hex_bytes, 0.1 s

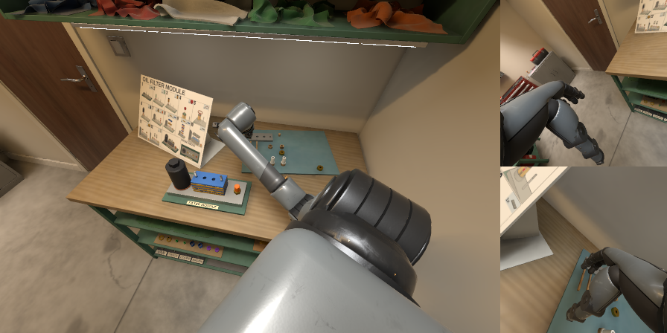R -32 524 607, 0 100 -1, 10 1 100, 80, tips 16 -2 124, 28 95 125, 6 95 125, -13 40 67. L -548 369 47, 0 100 0, 74 0 -67, 96, tips 17 13 122, 29 -106 123, 6 -107 125, -18 -107 121. Base. Head -48 48. Camera 624, 0 74 67, 100 0 0

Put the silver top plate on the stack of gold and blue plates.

77390682E7FF7FA7E7294800800800800800800800800800800800800800800800800800800000800800800800800800800800800800800800800800800800800
